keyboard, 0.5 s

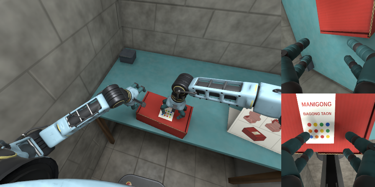R 164 570 323, 2 100 4, 92 0 -39, 62, tips 19 -40 131, 19 38 131, -19 38 131, -19 -38 132. L -14 522 388, 37 74 56, -41 67 -62, 66, tips 18 41 131, 19 -41 131, -19 -41 131, -19 41 131. Base. Head 13 52. Camera 1511, 0 79 61, 100 0 0

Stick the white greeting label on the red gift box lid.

R> d74 r51 s67 k1 e2 j1 z8 L> z3
